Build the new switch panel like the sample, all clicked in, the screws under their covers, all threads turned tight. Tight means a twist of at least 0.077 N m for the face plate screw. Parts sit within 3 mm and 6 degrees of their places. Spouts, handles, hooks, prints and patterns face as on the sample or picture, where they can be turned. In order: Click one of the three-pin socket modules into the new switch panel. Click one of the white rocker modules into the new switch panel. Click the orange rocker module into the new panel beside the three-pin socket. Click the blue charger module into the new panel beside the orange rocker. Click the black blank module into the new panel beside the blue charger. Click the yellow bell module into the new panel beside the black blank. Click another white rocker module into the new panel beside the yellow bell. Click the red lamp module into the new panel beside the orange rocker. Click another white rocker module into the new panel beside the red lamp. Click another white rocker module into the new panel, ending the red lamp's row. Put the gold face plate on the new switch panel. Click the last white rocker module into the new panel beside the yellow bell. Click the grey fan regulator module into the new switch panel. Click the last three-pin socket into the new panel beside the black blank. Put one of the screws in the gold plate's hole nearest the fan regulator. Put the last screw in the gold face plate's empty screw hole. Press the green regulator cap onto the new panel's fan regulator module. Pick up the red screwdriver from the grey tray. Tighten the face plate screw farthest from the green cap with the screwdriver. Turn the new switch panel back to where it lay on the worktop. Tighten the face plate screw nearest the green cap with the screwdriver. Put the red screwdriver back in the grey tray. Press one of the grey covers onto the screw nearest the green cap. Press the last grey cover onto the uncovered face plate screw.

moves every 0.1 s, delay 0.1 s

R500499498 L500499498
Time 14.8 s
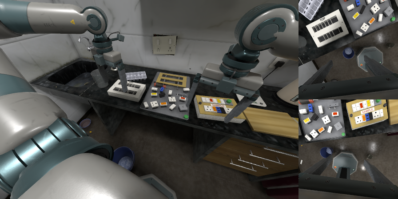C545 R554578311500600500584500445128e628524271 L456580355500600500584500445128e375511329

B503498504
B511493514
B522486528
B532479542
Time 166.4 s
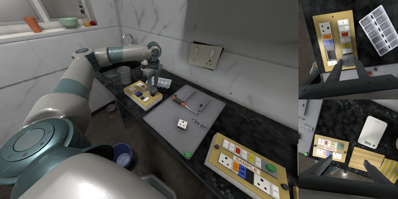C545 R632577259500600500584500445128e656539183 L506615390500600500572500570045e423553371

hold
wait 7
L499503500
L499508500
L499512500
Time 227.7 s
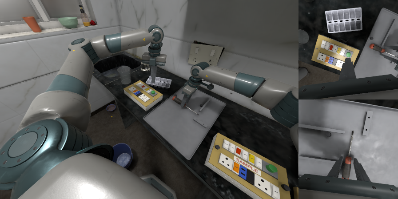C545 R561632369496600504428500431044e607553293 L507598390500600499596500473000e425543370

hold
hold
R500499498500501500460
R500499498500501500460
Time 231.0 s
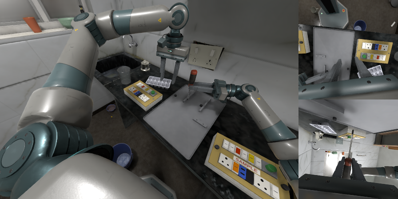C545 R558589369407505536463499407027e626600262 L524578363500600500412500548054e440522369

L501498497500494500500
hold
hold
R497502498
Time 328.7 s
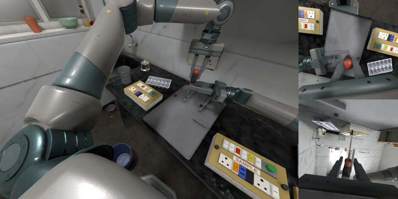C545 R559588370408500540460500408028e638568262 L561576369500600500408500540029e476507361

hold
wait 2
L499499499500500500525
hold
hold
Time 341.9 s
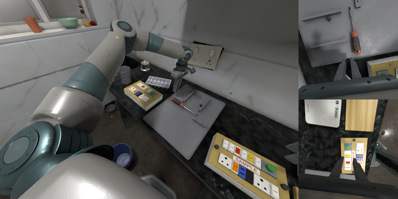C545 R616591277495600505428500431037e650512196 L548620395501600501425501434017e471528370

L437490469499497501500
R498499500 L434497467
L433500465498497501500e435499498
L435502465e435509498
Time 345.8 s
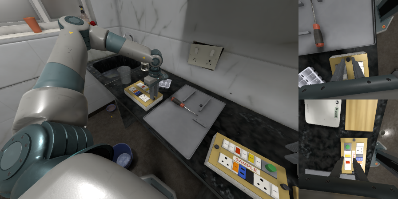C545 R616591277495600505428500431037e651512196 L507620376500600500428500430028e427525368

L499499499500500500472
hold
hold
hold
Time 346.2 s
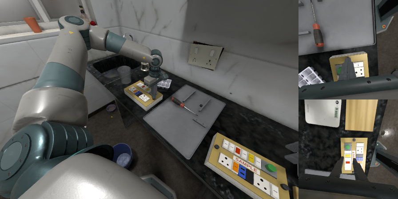C545 R616591277495600505428500431037e651512196 L507620376500600500428500430000e427524368

L500500500
L500505500
L500510499
L499514499
L499516499
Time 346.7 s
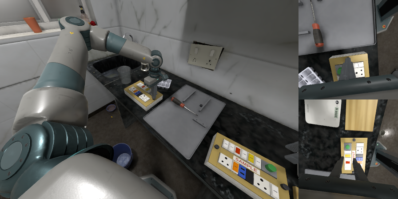C545 R616591277495600505428500431037e651512196 L507621376500600500428500430000e427525368

L499520499e503518505
L499524499e503523506
L499525499
hold
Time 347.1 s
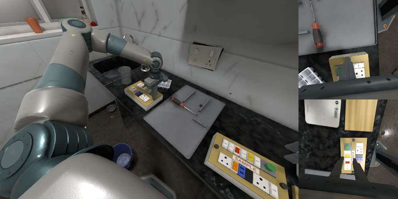C545 R616591278495600505428500431037e651513198 L508622377500600502428501430000e428528370

hold
hold
hold
L499511499
L499497499
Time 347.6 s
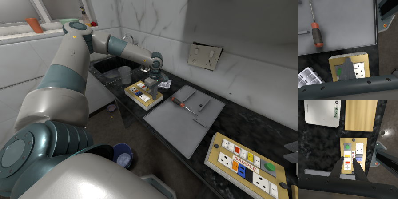C545 R617592278495600505428500431037e651513198 L508622378500600502428501430000e428529371

L503483499
L511471498499500499531
L529470496
L548479494e548485505
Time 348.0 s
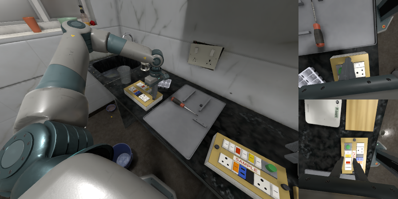C545 R616591278495600504428499431037e651512196 L508620376499600500428499430000e427527368

L563491494
L570498496
L571500496
L570499495
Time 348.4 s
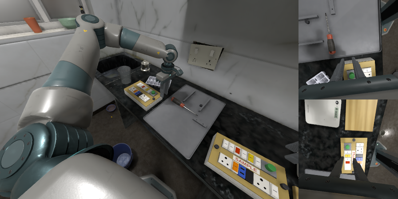C545 R616591277495600505428500431037e651512196 L527614375500600499428499430031e445523370

L569499494
L569499494501500499500
L570499495
L570500496
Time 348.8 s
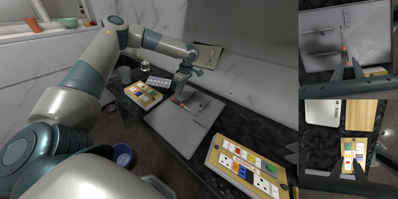C545 R616591277495600505428500431037e651512196 L550614373499600499428499430031e468525369

L570501496e571512481
L569504495
L565513495
L559523496
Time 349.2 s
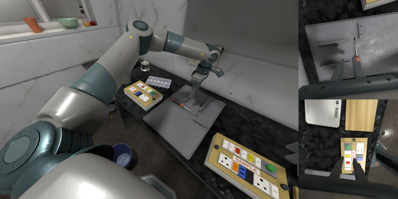C545 R616591277495600505428500431037e650512196 L574614372499600499428499430031e491528364

L543534497
L526537499
L510528500
hold
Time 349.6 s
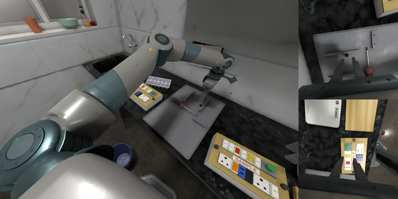C545 R616591277495600505428500431037e650512196 L590624371499600499428499430031e508538357

L499504500
hold
L499500500
hold
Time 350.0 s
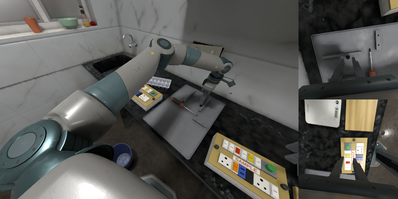C545 R616591277495600505428500431037e650512196 L591627371500600500428500430031e509540357

hold
hold
L498499501
hold
hold
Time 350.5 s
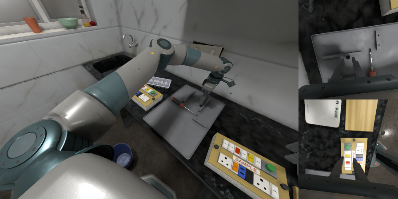C545 R616591277495600505428500431037e650512196 L591628371500600500428500430031e509540357

hold
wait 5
L498505499
L498510498
L498514498
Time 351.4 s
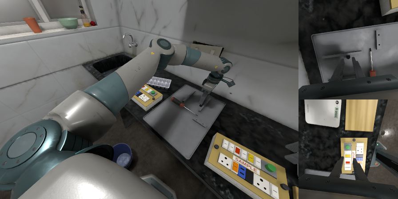C545 R616591277495600505428500431037e650512196 L591628371500600500428500430031e509540357

L498514499
L498514499
L498512499
L499508499
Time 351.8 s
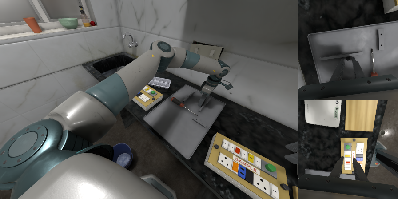C545 R616591277495600505428500431037e650512196 L591633371500600500428500430031e509543357

hold
hold
hold
L498499500500500500469
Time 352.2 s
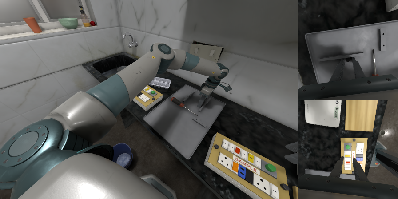C545 R616591277495600505428500431037e650512196 L591635371500600500428500430031e510544357

hold
hold
hold
L499489499
L499473499
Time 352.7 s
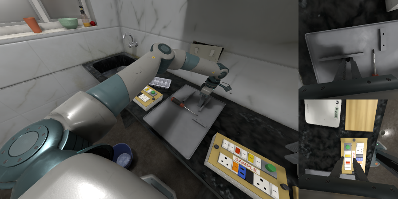C545 R616591277495600505428500431037e650512196 L591635371500600500428500430017e510545357

L494457501
L485447504
L470452510
L453466516
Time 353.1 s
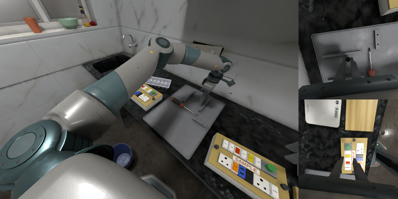C545 R616591277495600505428500431037e650512196 L590624371500600500428500430017e507538357

L439482521
L432493524
L430497525e439490520
L430498524
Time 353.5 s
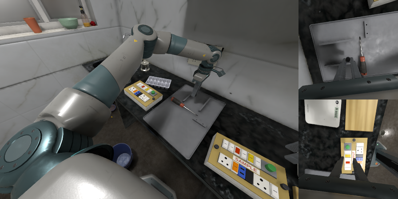C545 R616591277495600505428500431037e650512196 L573616378501600500429501430017e490530365

L430499524
L431499524
L430500524
L430500525
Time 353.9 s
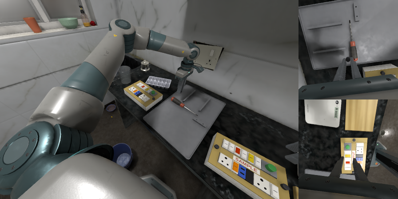C545 R616591277495600505428500431037e650512196 L553615385501600500428501430017e468527370

L430499524
L431499524
L431499524
L431499524e446504495
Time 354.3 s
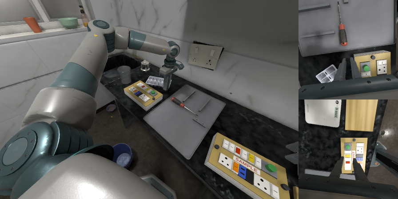C545 R616591277495600505428500431037e651512196 L530615393501600500428500430017e447528371

L430499524e447505493
L431499524e449505491
L431500524e451509490
L431500525e453509488
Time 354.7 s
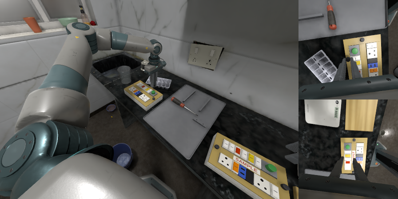C545 R616591277495600505428500431037e651512196 L505615403500600500428500430017e428530369

L431500524e456510487
L431500524e458511486
L436503522e466510488
L446507519
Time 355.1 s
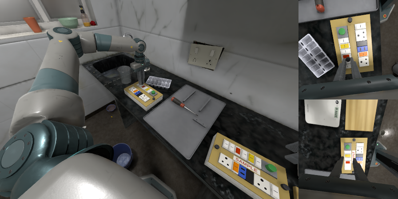C545 R616591277495600505428500431037e651512196 L485616410501600500428500430017e412533365

L462509513
L479506507
hold
hold
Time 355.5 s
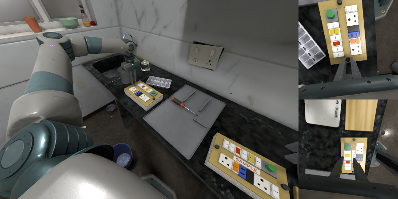C545 R616591277495600505428500431037e651512196 L467619417500600500428500430017e404536362

hold
L500499498
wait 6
L499502502
L497505504
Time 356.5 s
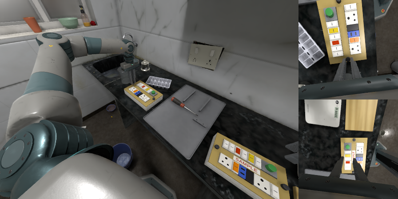C545 R616591277495600505428500431037e651512196 L467619417500600500428500430017e403536361

L497507504
L498508503
L499509501
L500509500
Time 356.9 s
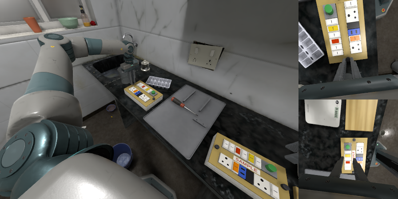C545 R616591277495600505428500431037e651512196 L466621418500600500429500430017e404537362

hold
hold
hold
L499500499500500500511
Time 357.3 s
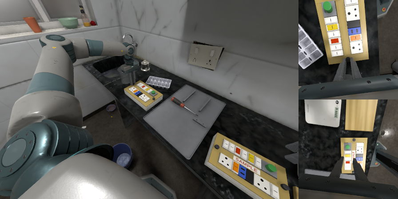C545 R616591277495600505428500431037e651512196 L466623419500600500428500430017e404538362

hold
hold
hold
L500497499
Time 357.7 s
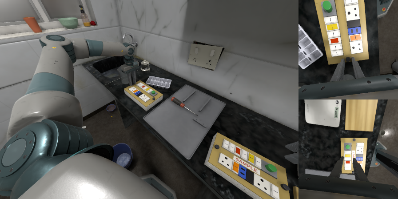C545 R616591277495600505428500431037e651512196 L466624419500600500428500430028e404538362

L500491499
L501485498
L502486497
L504490495
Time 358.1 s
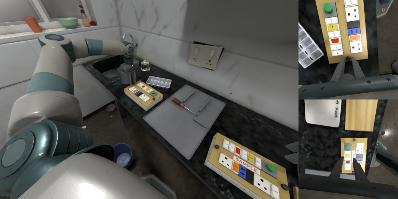C545 R616591277495600505428500431037e651512196 L466621418500600500428500430028e404538362

hold
hold
hold
L500499498500500500472
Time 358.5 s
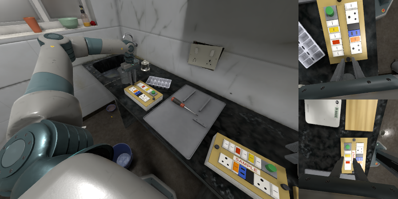C545 R616591277495600505428500431037e651512196 L467620418500600500428500430028e404537362

hold
hold
hold
L500500499
L500505499
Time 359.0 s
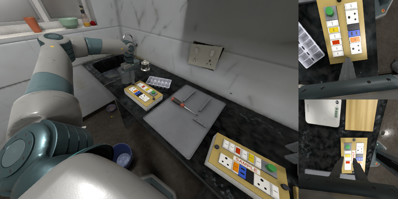C545 R616591277495600505428500431037e651512196 L467620417500600500428500430000e404537362

L500510499
L500515499
L500516499
L499521499
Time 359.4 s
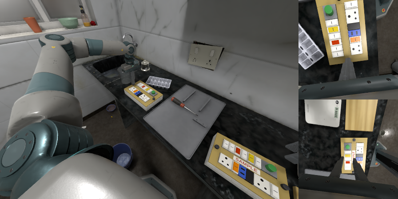C545 R616591277495600505428500431037e651512196 L467622418500600500428500430000e404538362

L499526499
L499527499
hold
hold
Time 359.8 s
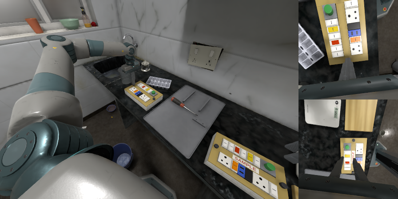C545 R616591278495600505428500431037e651513198 L467622420500600501429501430000e405539365

hold
L499511499
L499496499e498495498
L499482499e498489497
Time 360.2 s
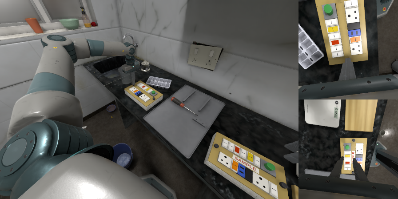C545 R617591278495600505428500431037e651513198 L467622419499600501429500430000e405538364

L499466499500500499540
L496448494501500499540
L490440487501500499540
L482441481500500500520
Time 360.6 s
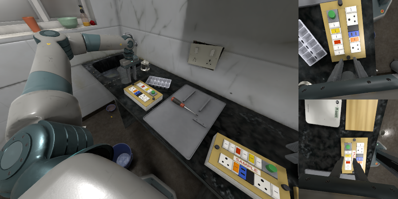C545 R616591277495600504427500431037e651512195 L466611417500600500428500430055e403534361

L476448477
L474458475
L477467477
L484479483
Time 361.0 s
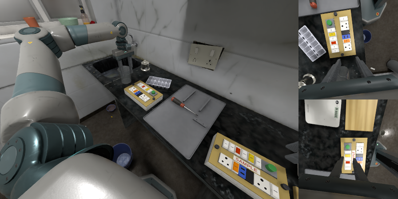C545 R616591277495600505428500431037e651512196 L459594410500600500428500430060e395531355

hold
hold
hold
hold
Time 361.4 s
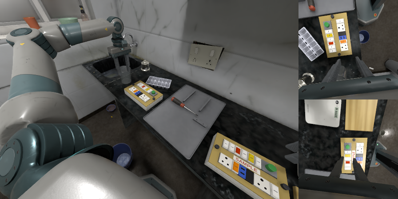C545 R616591277495600505428500431037e651512196 L456591407500600500428500430060e391531353

hold
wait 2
L501499497
hold
hold
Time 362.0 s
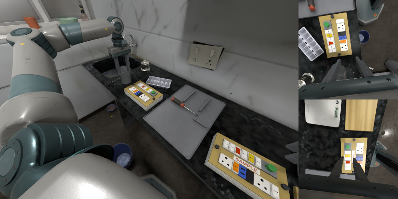C545 R616591277495600505428500431037e651512196 L456591407500600500428500430060e391531353

L500498498
hold
hold
hold
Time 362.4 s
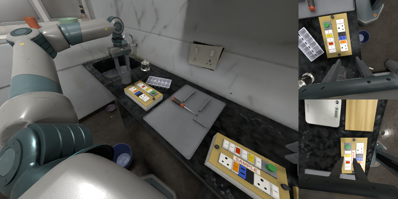C545 R616591277495600505428500431037e651512196 L456591407500600500428500430060e391531353

hold
hold
hold
hold
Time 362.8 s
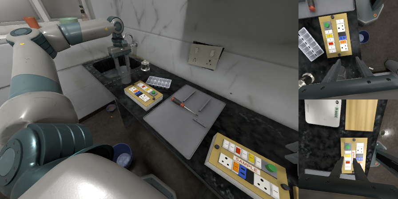C545 R616591277495600505428500431037e651512196 L456591407500600500428500430060e391531353

done
